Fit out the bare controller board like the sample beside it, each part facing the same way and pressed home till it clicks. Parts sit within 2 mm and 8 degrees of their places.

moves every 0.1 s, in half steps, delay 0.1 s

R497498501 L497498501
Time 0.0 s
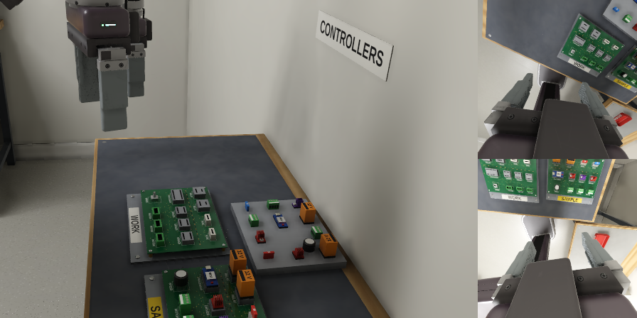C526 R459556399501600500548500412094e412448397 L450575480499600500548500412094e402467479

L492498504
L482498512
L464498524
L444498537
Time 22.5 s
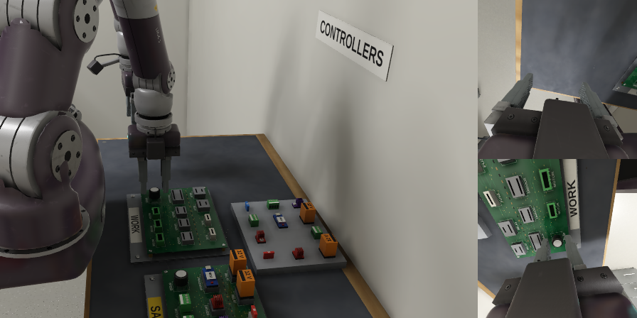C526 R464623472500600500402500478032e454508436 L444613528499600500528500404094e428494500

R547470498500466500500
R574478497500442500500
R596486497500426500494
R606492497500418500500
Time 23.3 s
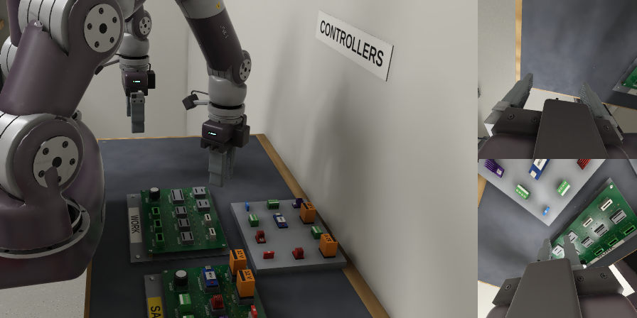C526 R500617472499600500461500408026e471510431 L445613528499600500528500404094e428494500

R602506496501422498500
R589510497501432498500
R565512496501454498500
R541512496499476497500
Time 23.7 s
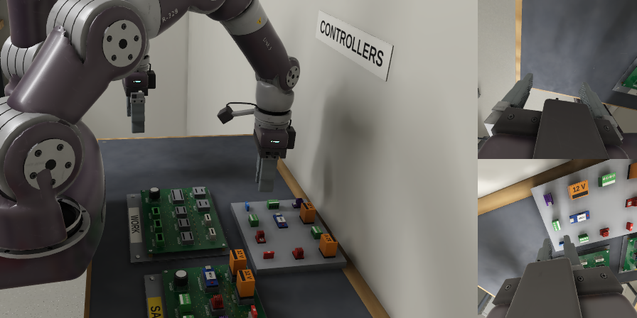C526 R522619471499600500517501401026e485519431 L445613528499600500528500404094e428494500

R518510498
R506504499
hold
hold
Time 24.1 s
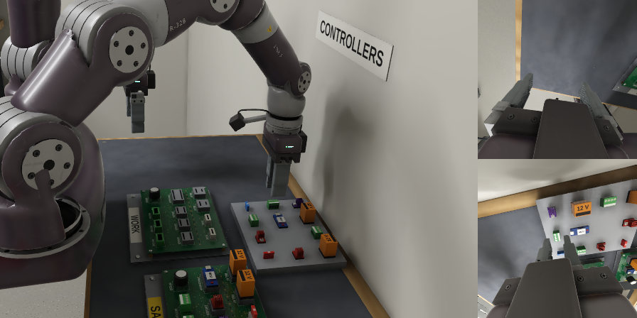C526 R525620471500600500520500402026e486521432 L444613528499600500528500404094e427494500

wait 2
R498510499
R496524499
R496532499
R498532499
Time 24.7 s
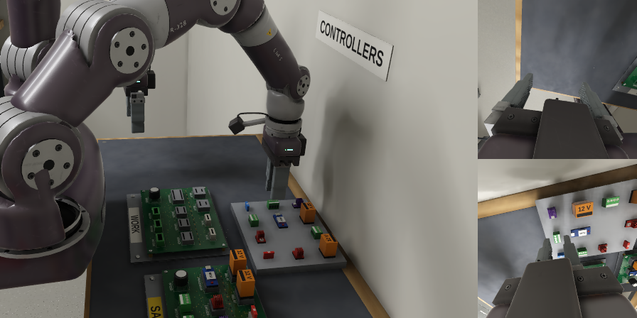C526 R525623471500600500520500402026e487523432 L445613528499600500528500404094e428494500

R499526497
R499516497 L499498497
R498506496
hold
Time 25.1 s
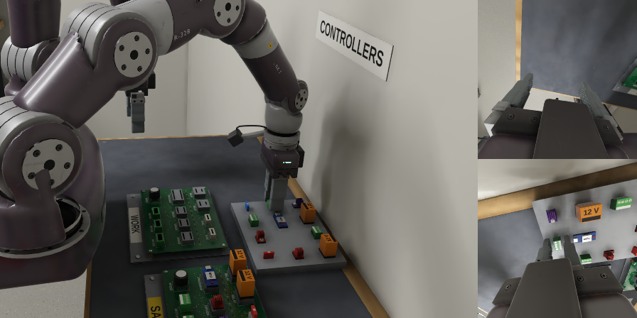C526 R525629471500600500520500402026e488526434 L445613528499600500528500404094e428494500

R498498499
hold
R499498497502500501474
R499498497
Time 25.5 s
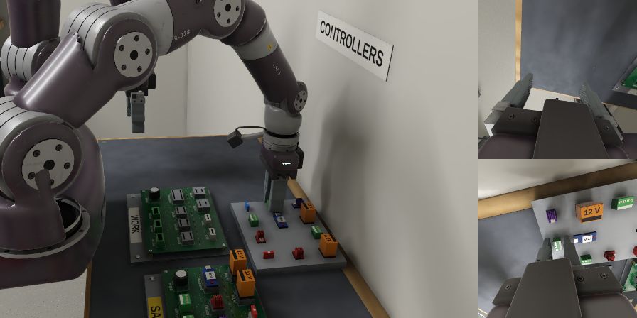C526 R524629471500600500520500402025e488526434 L445613528499600500528500404094e428494500

hold
hold
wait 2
R499488497
R497476498500502500500
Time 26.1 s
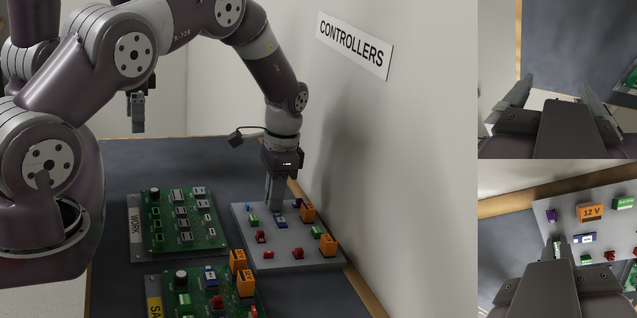C526 R524629471499600500520500402014e488526434 L445613528499600500528500404094e428494500

R486466495500512500500
R470462492498524499500
R442468485498546499500
R416476477500568500500
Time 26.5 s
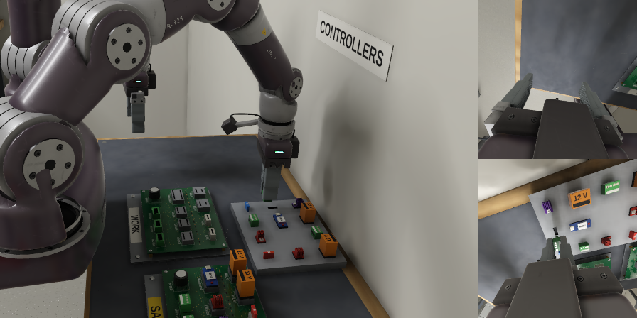C526 R518621470500600500500500400014e482518431 L445613528499600500528500404094e428494500

R401484475500578500500
R395490473500584500500
R394496472499584502500
R394500472499584502500
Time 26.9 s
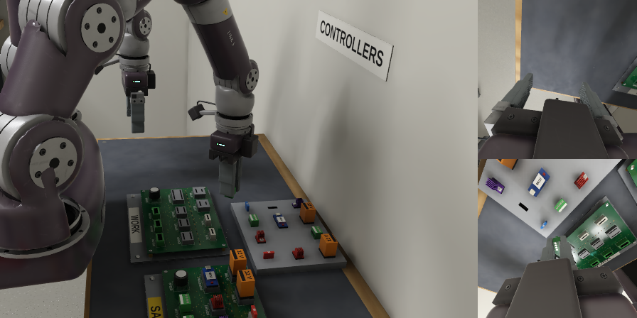C526 R496619465501600500443501418014e470508428 L445613528499600500528500404094e428494500

R395502473500584500500
R396502471500582500500
R407506473502572501500
R422510479501558503500
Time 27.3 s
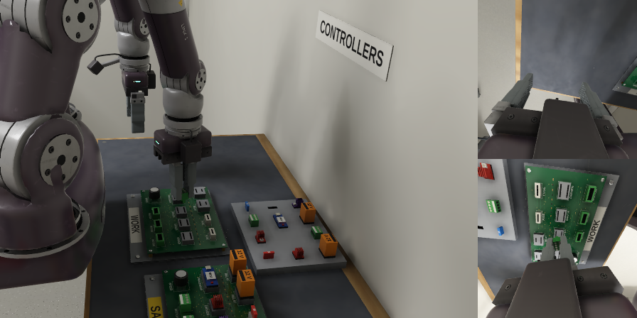C526 R477620460501600500409501458014e461504427 L445613528499600500528500404094e428494500

R448512487499536502500
R471514490
R487508494
R497502498502500501500
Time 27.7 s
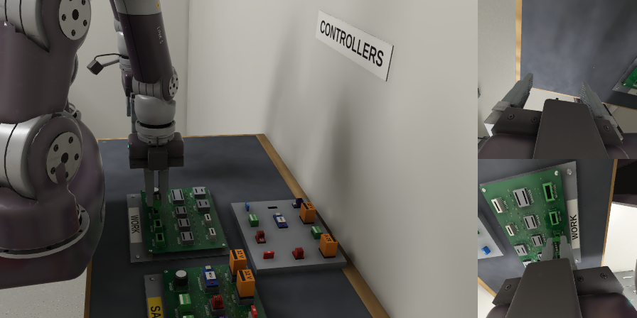C526 R467623457500600500402500478014e456503427 L444613528499600500528500404094e428494500

hold
hold
hold
R499500497
R499504497
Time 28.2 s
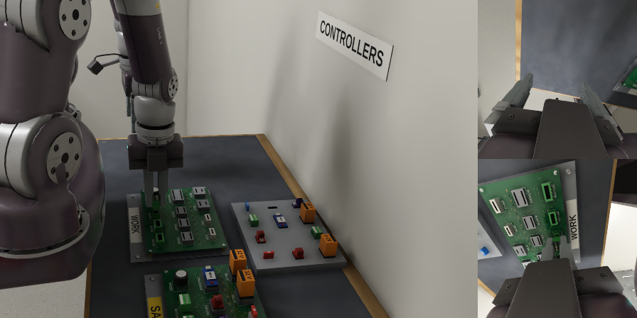C526 R467623457500600500402500478014e456504427 L445613528499600500528500404094e428494500

R499508497
R499512497
R499514497
R498514496
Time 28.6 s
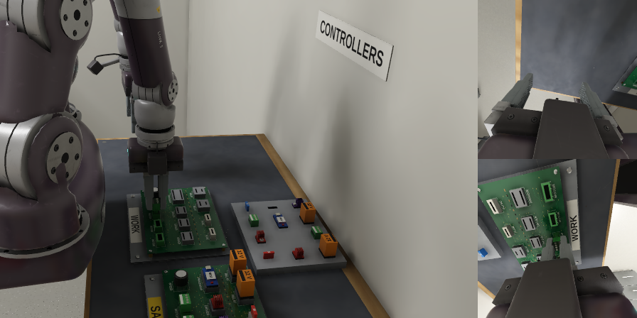C526 R467624457500600500402500478014e456505429 L445613528499600500528500404094e428494500

R498514496
hold
hold
R498516496
R498518496
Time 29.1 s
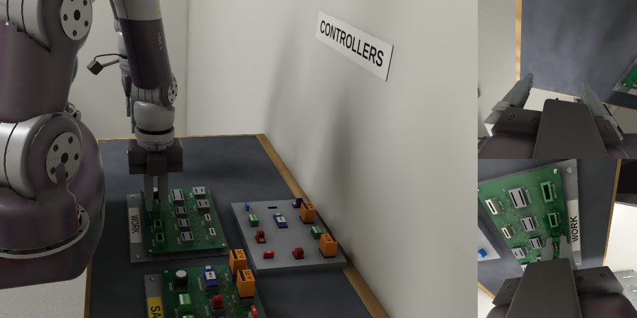C526 R467625457501600501402501478014e456505429 L444613528499600500528500404094e428494500

R498520496
R498520496
hold
R498518496
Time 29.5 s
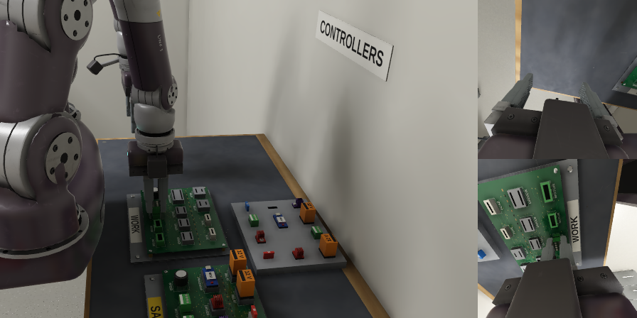C526 R467626457500600501402501478014e457506429 L444613528499600500528500404094e428494500

R498508496
R499500497
R499498497
hold
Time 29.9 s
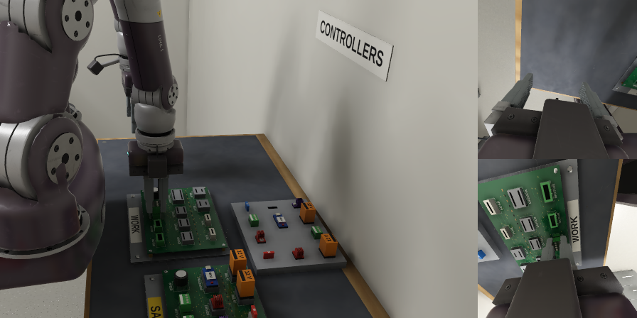C526 R467626457500600501402500478014e456506429 L445613528499600500528500404094e428494500

hold
hold
R498498499498500499511
hold
R499496497
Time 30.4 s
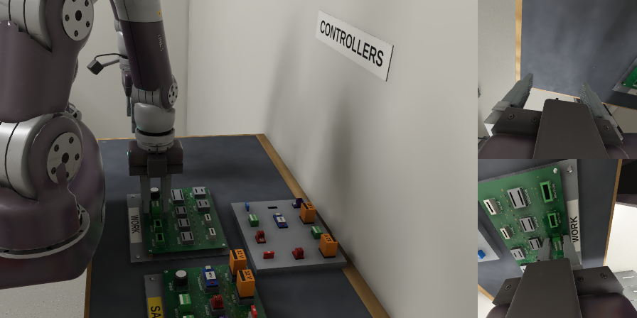C526 R467626458500600500402500478025e456506429 L445613528499600500528500404094e428494500

R499486497
R502474497
R514466497
R531466497
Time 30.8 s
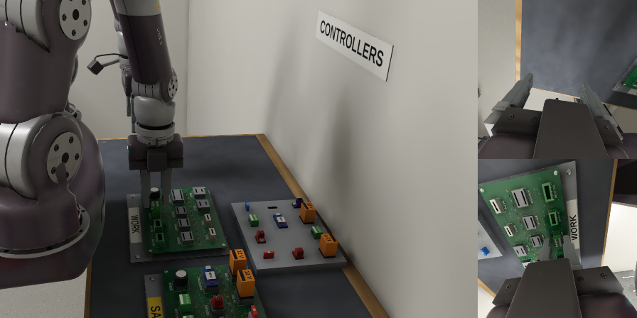C526 R467622457500600500402500478025e456504427 L445613528499600500528500404094e428494500

R557472498
R581484494500502500500
R598492494
R605496494
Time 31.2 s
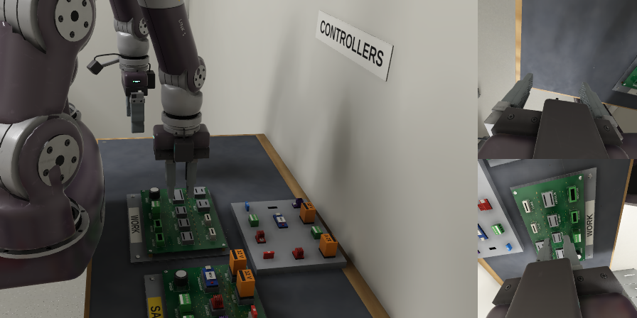C526 R481617457500600500402500479025e461502423 L444613528499600500528500404094e428494500

R607500492
R604504493
R592508492
R577512494
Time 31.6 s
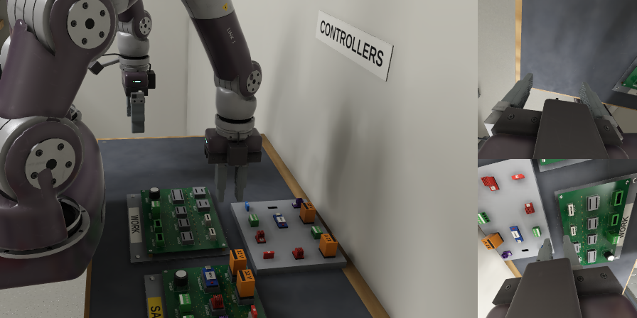C526 R506617456500600500402500479025e476507423 L445613528499600500528500404094e428494500

R551514496
R527514499
R511508498
hold
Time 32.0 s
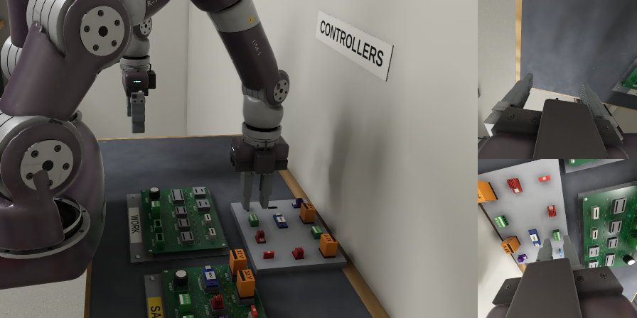C526 R514620455500600500402500479025e480511423 L445613528499600500528500404094e428494500

hold
hold
hold
R498510499
R498524499502502501500
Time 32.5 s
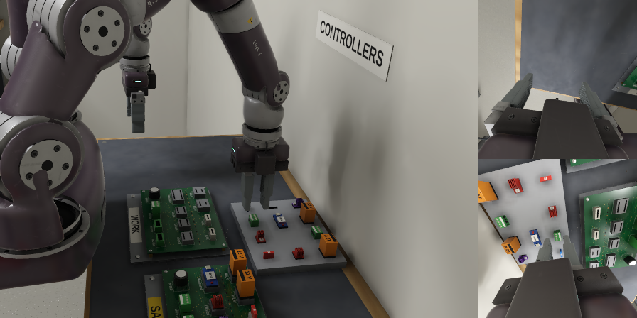C526 R514620455501600500402501479025e480511423 L445613528499600500528500404094e428494500

R498532496
R498532496500500500500
R498524499
R498514499
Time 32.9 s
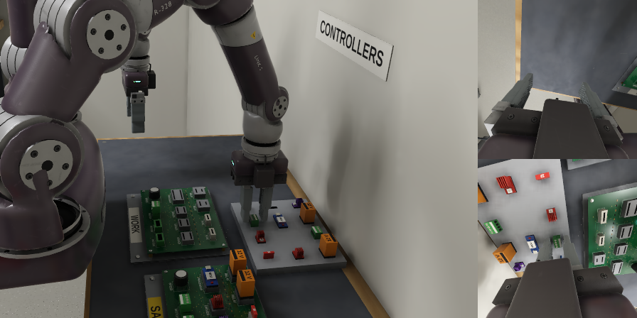C526 R514627455500600500402500480025e483515425 L445613528499600500528500404094e428494500

R498508499
hold
R499498497
R499498497500500500475
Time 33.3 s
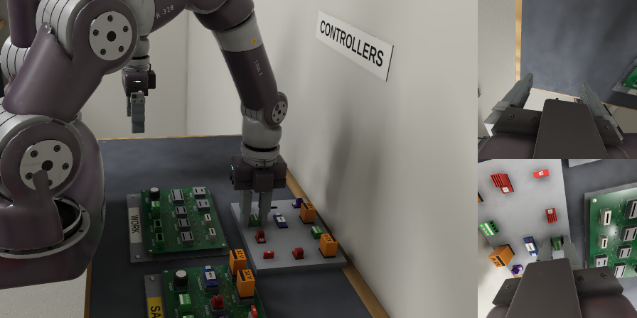C526 R514629455500600500402500480025e483516426 L445613528499600500528500404094e428494500

hold
hold
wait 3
R498488499
R497476498
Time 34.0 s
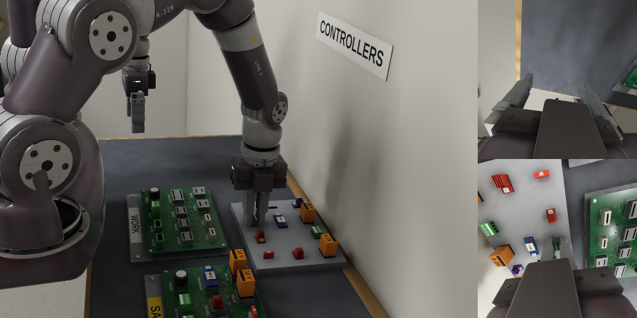C526 R514629455500600500402500480014e483516426 L445613528499600500528500404094e428494500

R486466495
R471462493
R444466486
R420476482
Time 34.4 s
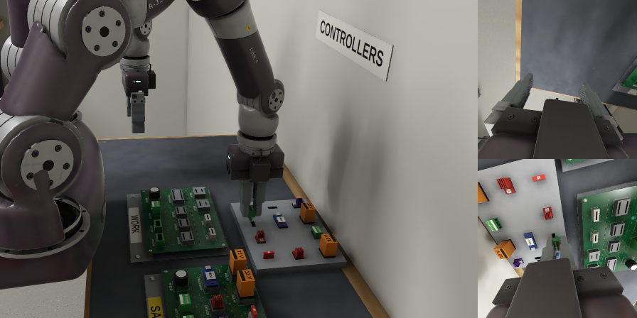C526 R511623455501600500402501480014e480511424 L445613528499600500528500404094e428494500

R404486481
R396494478
R395498477
R399502478501498503500
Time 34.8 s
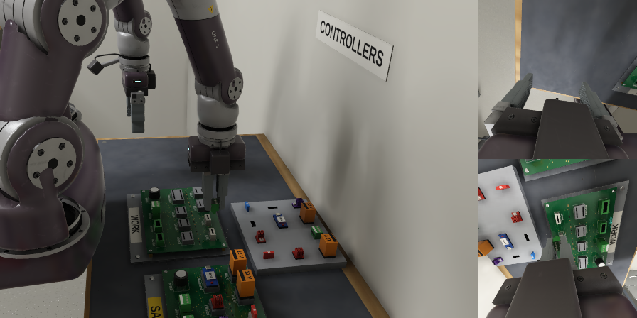C526 R492619451501600500402501480014e468504421 L445613528499600500528500404094e428494500

R412506480
R427510482
R450514488
R473514494500500500500
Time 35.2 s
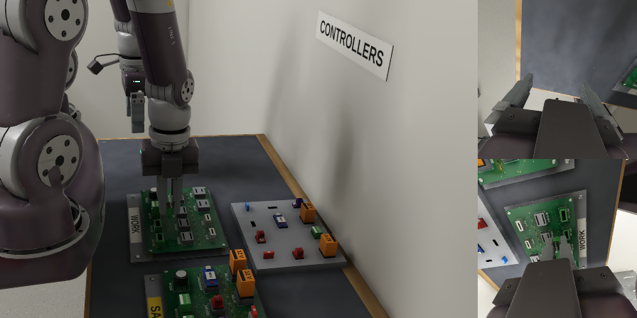C526 R473621447500600500402500479014e459501420 L444613528499600500528500404094e428494500

R488508497
R497502498
hold
hold
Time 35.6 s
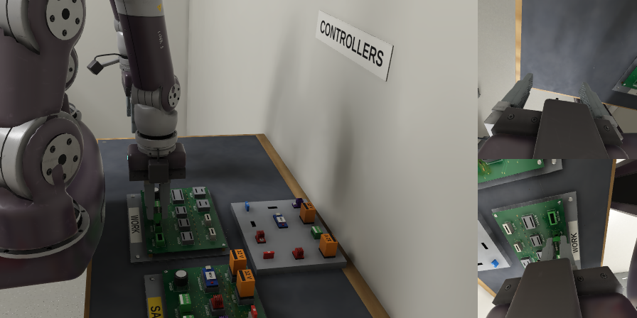C526 R469623447500600500402500479014e457501422 L445613528499600500528500404094e428494500

hold
R499502497
R499504497
R499508497500498500500
R499512497
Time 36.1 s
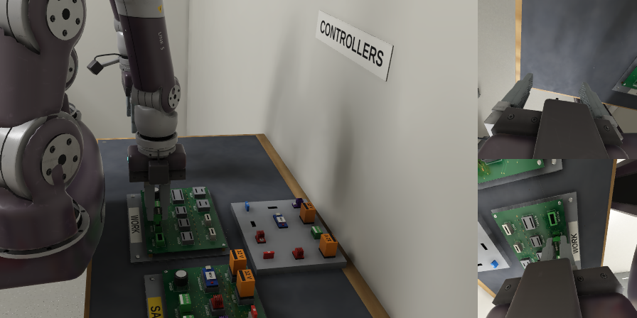C526 R469623447500600500402500479014e458502423 L445613528499600500528500404094e428494500

R499514497
R498514496
R498514496
hold
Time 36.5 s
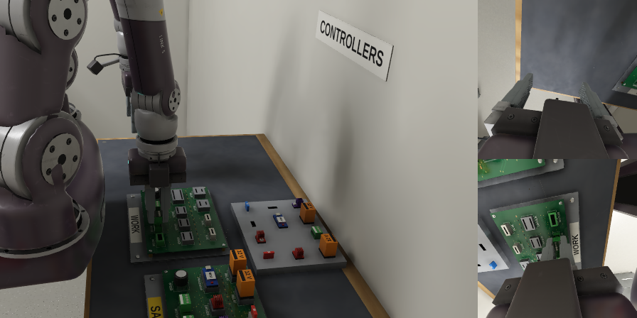C526 R469625447501600501402501478014e458503423 L444613528499600500528500404094e428494500

hold
R498516496
R498520496
R498524496
R498522496
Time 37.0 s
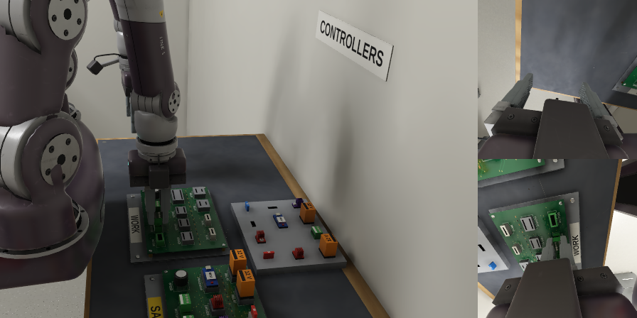C526 R469626447501600501402501478014e458504424 L444613528499600500528500404094e428494500

hold
R498518496
R498508496
R499500497
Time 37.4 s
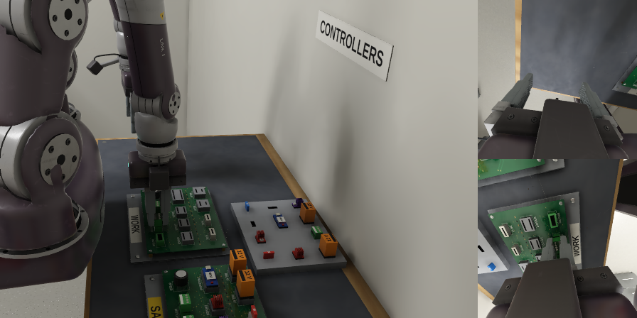C526 R469626447501600501402501478014e458504424 L444613528499600500528500404094e428494500

R499498497
hold
hold
hold
R498496499500500500511
